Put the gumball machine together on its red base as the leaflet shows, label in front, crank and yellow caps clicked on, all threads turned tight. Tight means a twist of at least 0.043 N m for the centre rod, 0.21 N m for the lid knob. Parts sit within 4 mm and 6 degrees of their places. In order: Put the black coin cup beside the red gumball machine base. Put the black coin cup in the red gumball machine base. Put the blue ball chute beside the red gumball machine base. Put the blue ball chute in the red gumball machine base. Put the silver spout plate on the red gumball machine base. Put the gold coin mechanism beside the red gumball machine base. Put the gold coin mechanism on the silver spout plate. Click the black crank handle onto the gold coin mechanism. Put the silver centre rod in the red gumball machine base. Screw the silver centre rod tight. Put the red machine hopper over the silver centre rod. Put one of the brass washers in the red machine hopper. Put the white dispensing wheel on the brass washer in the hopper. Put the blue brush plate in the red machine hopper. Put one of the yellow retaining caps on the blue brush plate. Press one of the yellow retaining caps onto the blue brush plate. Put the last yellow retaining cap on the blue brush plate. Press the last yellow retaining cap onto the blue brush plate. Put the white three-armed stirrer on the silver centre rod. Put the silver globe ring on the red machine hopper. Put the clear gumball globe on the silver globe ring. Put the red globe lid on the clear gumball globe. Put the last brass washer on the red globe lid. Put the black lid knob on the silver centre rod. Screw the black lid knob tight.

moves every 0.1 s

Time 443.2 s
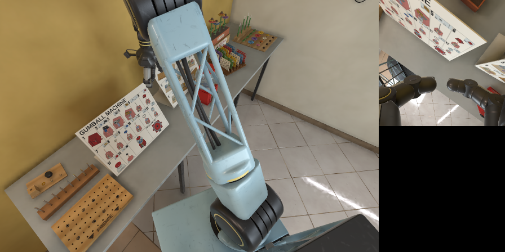C552 R449646430497599486504514599016t500479658i530623658m500518660r470618663e483526341

R444501458503488501500
R445501457503488501500
R445501458502488501500
R444503458502488501500e482499478
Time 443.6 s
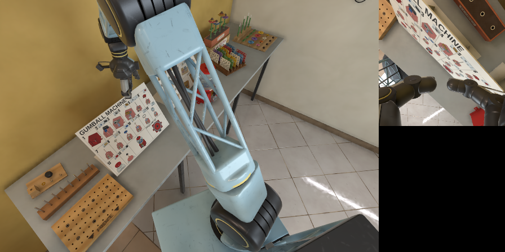C552 R425647413498599490487509599016t500479658i530623658m500518660r470619662e478523331

R444504459503487501500
R445505458503487501500
R445505458503488501500
R445506459502488500500
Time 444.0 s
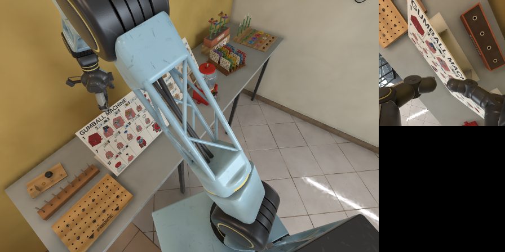C552 R402649396498600494469505595016t500479658i530623658m500518660r470619662e470524323

R445508458502488500500
R445510459503488500500
R446512459503488501500
R446514459503488501500e471517484
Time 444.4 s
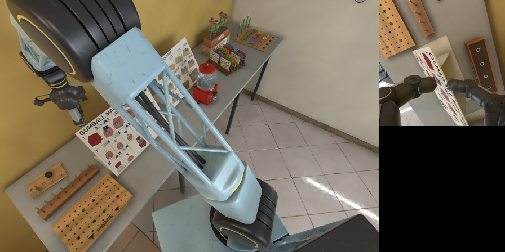C552 R379653379500600498453502588016t500479658i530623658m500518660r470619662e460529318

R446517459502489500500e469520483
R448521460502492500500
R449526461
R452532463
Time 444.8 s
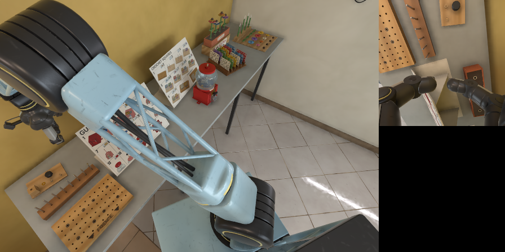C552 R357661363501600500443500582016t500479658i530623658m500518660r470619662e446539311

R454537465
R457543468500500501500
R459547471
R463551476
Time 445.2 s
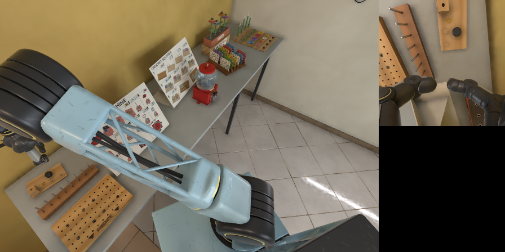C552 R339678349501600500443500582016t500479658i530623658m500518660r470619662e432555308

R466553479
R470551484
R474546487
R477541490
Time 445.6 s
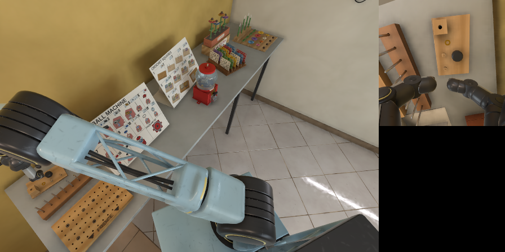C552 R326699341501600500443501582016t500479658i530623658m500518660r470619662e421574306

R478539492
R479537494
R480534494
R485525496
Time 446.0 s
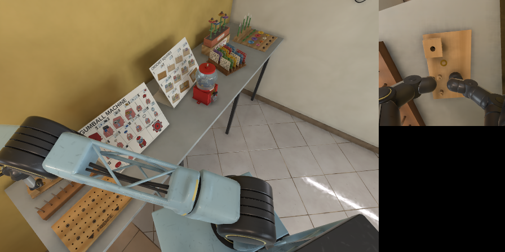C552 R317714338501600500443500582016t500479658i530623658m500518660r470619662e414591306

R493512498
hold
hold
hold
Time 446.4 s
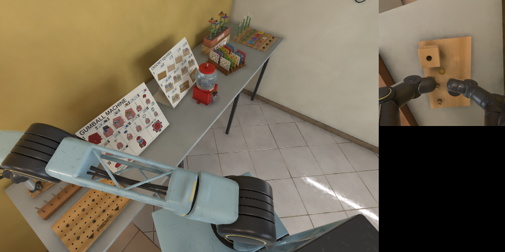C552 R315717337500600500443500582016t500479658i530623658m500518660r470619662e413595306

hold
hold
R501500501
hold
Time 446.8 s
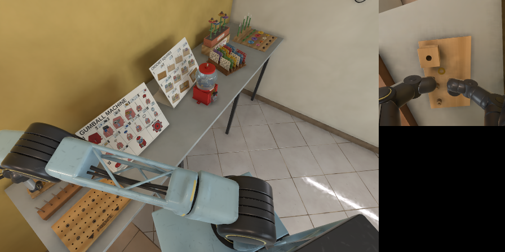C552 R315717338500600500443500582016t500479658i530623658m500518660r470619662e413595306

hold
hold
R501511500
R502522500500501500500
R502526500
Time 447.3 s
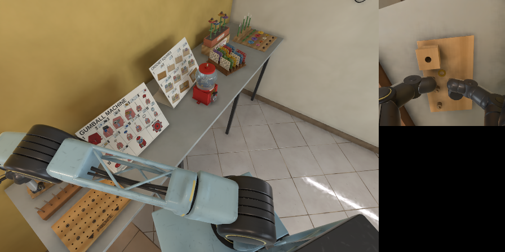C552 R315722338500600500443500582016t500479658i530623658m500518660r470619662e412598306

R500517500
R501508500
hold
R500502500
hold
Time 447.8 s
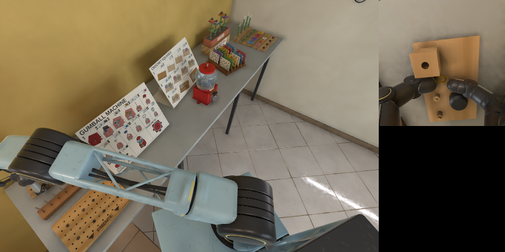C552 R315726338500600500444500583016t500479658i530623658m500518660r470619662e412600307

Rt500501500m500499500
Rt500505500m500496500
R500501500
R501500500m500496501
Rt500503501m500496501
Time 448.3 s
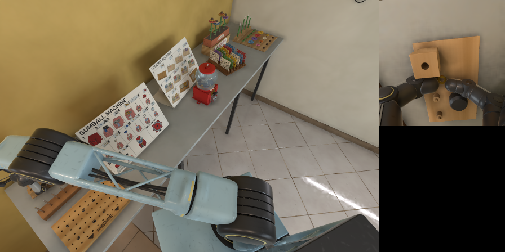C552 R315726338500600500444500583008t500483657i530623658m500515660r470619662e412600307

Rt500499500m500499500
Rt500500499i500499500m500497498r500504497
Rt500501498i500495504m500496497r500499500
Rt500503499i500493506m500495498r500496503
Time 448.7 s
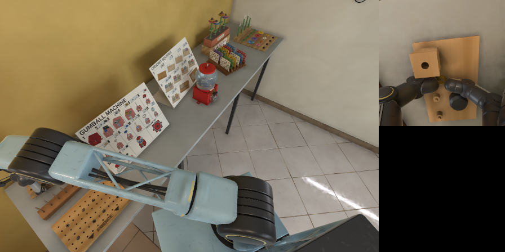C552 R315726338500600500444500583008t500483657i530619662m500514659r470620661e412600307

Ri500495504r500493505
Ri500497502r500492506
R500500501i500497502r500492505
Ri500497502r500492505
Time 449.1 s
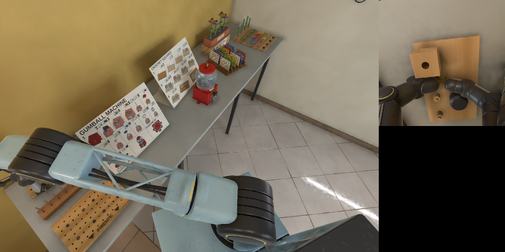C552 R315726338500600500444500583008t500483658i530612667m500514660r470611668e412600307

R500499500i500495503r500493504
R500491500r500492505
R501481500
R502468500t500503498i500496502r500494503
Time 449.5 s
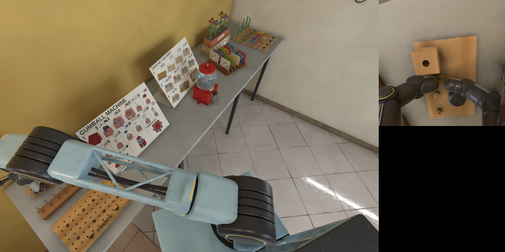C552 R316723338500600500444499583007t500483658i530608670m500514660r470603673e413597306

R505461501i500496502
R509457503i500496502
R513458505i500495502
R518458508
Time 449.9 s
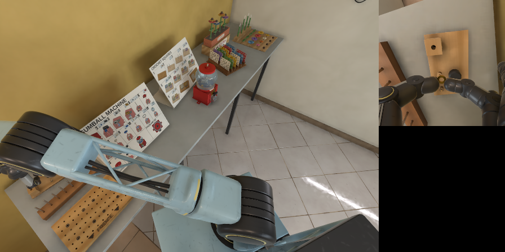C552 R319706339499600500444499583007t500483658i530602672m500514660r470600674e417583306

R523457512
R530454517500499499500
R535452522
R540452525
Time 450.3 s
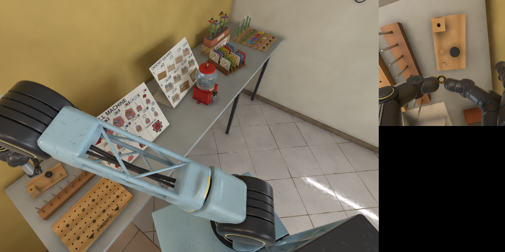C552 R330688345499600500443499582007t500483658i530600673m500514660r470600674e426564308

R543454528
R546457530
R547459531500499499500
R548462532
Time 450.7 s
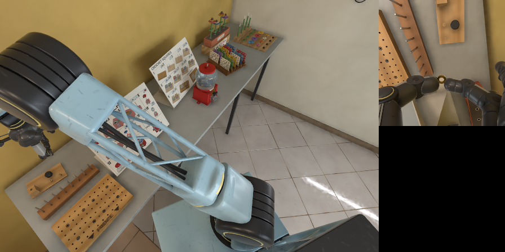C552 R348670357499600501443499582007t500483658i530600673m500514660r470600674e440545311

R549465534
R550468535e533471508
R551470537e532474508
R552473537499499499500e532477509
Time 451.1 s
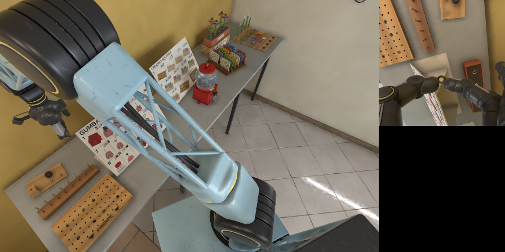C552 R369657371499600501442499582007t500483658i530600673m500514660r470600674e455532315

R553477539
R553482540
R553485540
R553489541
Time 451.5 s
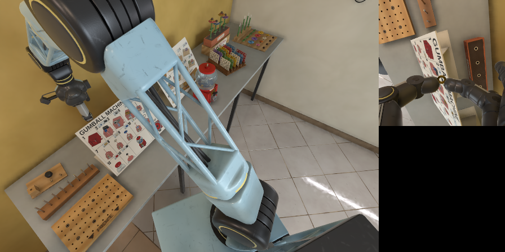C552 R391648386499600500442500581007t500483658i530600673m500514660r470600674e468524319

R554492542500499499500
R554496543
R553499543
R553502543
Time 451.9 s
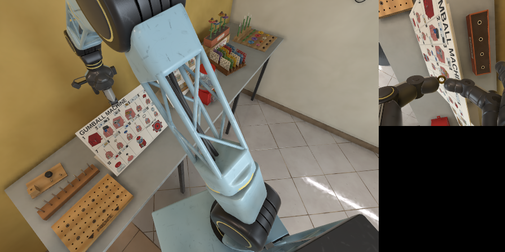C552 R413646404499600500441500581007t500483658i530600673m500514660r470600674e478521326

R553505543
R553507544
R552508544501499500500
R552509543e512505521
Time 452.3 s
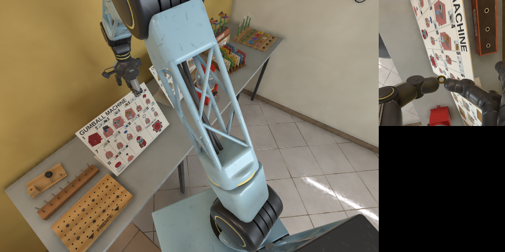C552 R435649422500600500440500580007t500483658i530600673m500514660r470600674e485522335

R552510542
R552510543
R553509544
R554508543
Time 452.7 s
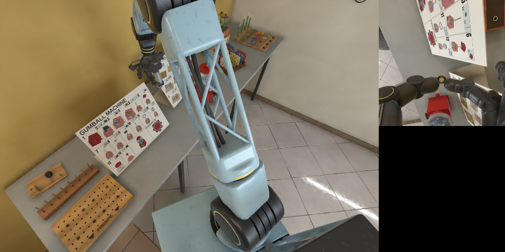C552 R456653439500600500440500580007t500483658i530600673m500514660r470600674e490525345

R553506542
R553505542
R553505543501499500500
R554505543
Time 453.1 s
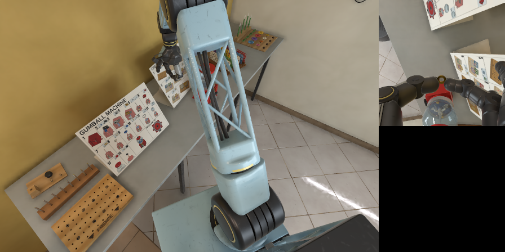C552 R478655457500600500440500580007t500483658i530600673m500514660r470600674e498531357

R554504542
R554503542e518520529
R553503541
R549503539
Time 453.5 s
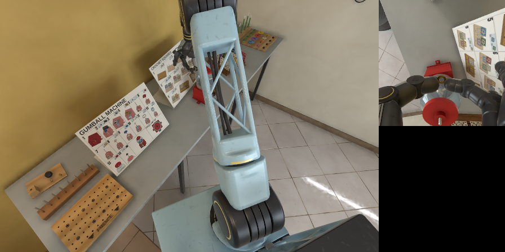C552 R501657474500600500439500579007t500483658i530600673m500514660r470600674e507539369

R546503536500499500500
R542502533
R538502531
R532502527
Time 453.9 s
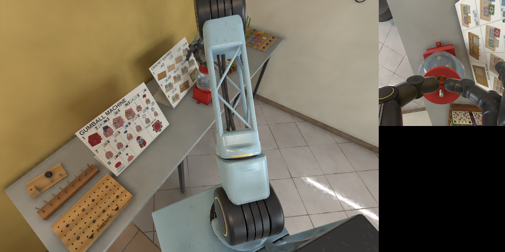C552 R518658488500600500438500579007t500483658i530600673m500514660r470600674e515548379

R526502521
R515501512
R505500504
hold
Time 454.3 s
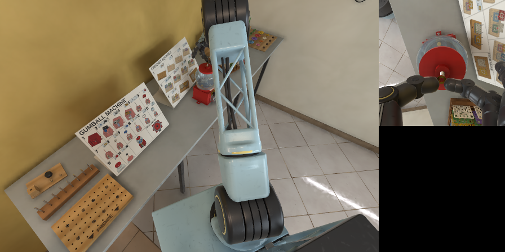C552 R526658493500600500438500579007t500483658i530600673m500514660r470600674e519553384

hold
R500504500502500500500
R500509501
R500509500
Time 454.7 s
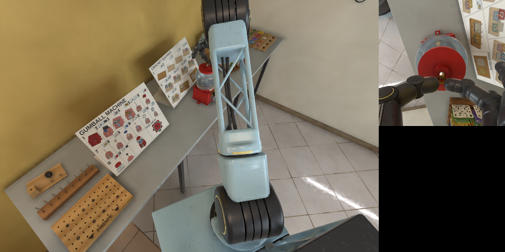C552 R526660494500600502438499579007t500483658i530600673m500514660r470600674e519553383

R500508501
hold
hold
hold
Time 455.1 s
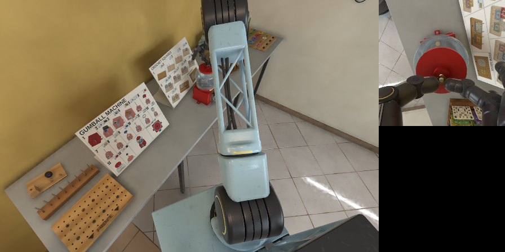C552 R526662494500600502438499579007t500483658i530600673m500514660r470600674e519554384

hold
hold
hold
R499500499500500501500
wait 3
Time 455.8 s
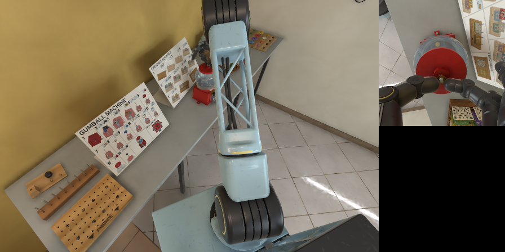C552 R525662494499600502438498579007t500483658i530600673m500514660r470600674e520553384

R500504500
R500507500
R500507500
hold
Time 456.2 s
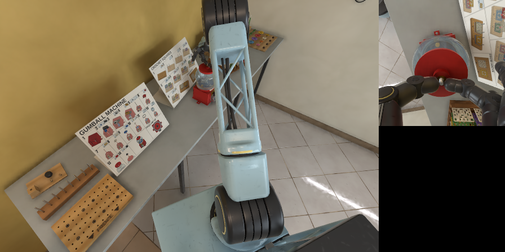C552 R525664494499600502438498579007t500483658i530600673m500514660r470600674e520554384

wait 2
Rt500501499m500498499
Rt500500501m500499500
Rt500499500m500501500
hold
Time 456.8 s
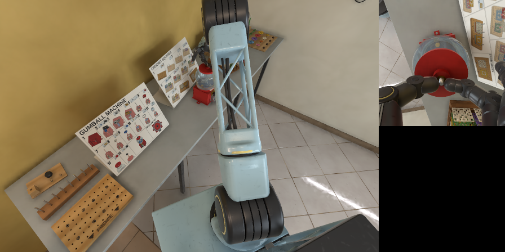C552 R525664494499600502438498579008t500483658i530600673m500514660r470600674e520554384

Rt500498500i500503498m500503500r500503498
Rt500495500i500513493m500506500r500514492
Ri500515491r500519488
Ri500514491r500518488
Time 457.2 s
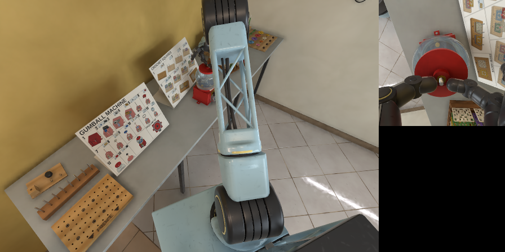C552 R525664494499600502438498579016t500479658i530610668m500519660r470611667e520554384

Ri500513491r500512491
Ri500510493
R500498500i500507495r500503497
R500494500r500502498
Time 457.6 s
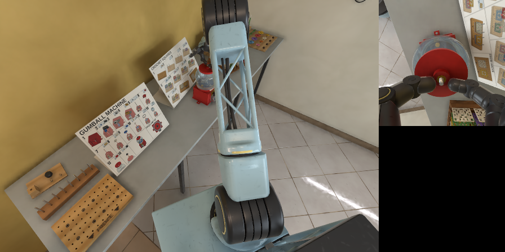C552 R525664494499600502438498579019t500478658i530624658m500520660r470623658e520554384

R500489500i500501499
R500485500
R500481500
R500477500
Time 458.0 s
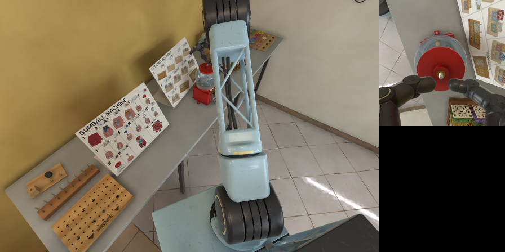C552 R525658494499600502438498579019t500478658i530624657m500520660r470625657e520552383

R500480500
R500490499
hold
hold
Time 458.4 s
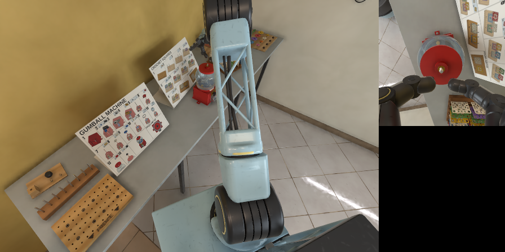C552 R525653494499600502438498579019t500478658i530624657m500520660r470625657e520551382

hold
R500499500t500497503m500503503
Rt500483514m500517513
Rt500461521m500543520
Rt500444516m500557515
